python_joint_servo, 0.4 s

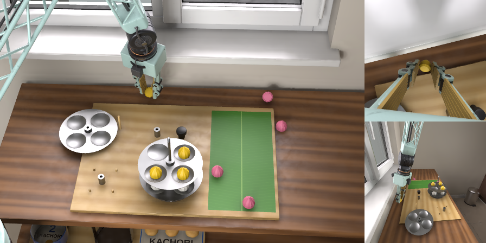R joints 31 53 106 40 12 -49, 761 -387 62, 24 1 -97, -34 -94 -9, 36. Torso joints 228. Base. Camera -663 -647 1509, 66 7 -75, 8 -100 -2
arm.servo_j([0.540, 0.922, 1.850, 0.691, 0.207, -0.847])
arm.gripper.move(0.036)
torso.move(0.228)
base.move(0.000, 0.000, 0.000)

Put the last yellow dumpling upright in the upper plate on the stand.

arm.servo_j([0.526, 0.908, 1.805, 0.179, 0.342, -0.333])
